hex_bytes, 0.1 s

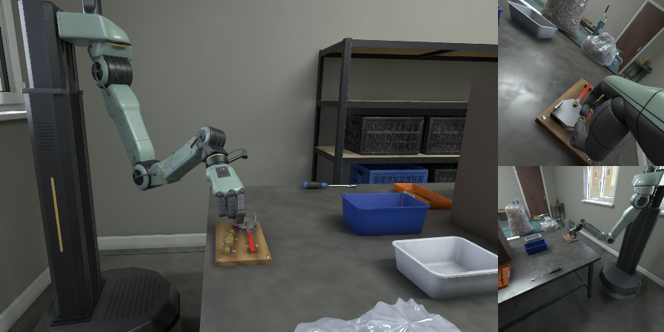R -32 331 775, 11 99 -8, 29 -11 -95, 5, tips 23 39 128, 25 72 130, 8 54 76, -14 52 67. Base. Camera 361, 0 22 98, 100 -1 0

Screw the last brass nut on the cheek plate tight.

7FE8057FE7FC7F4653F1C800800800800800800800800800800800800800800800
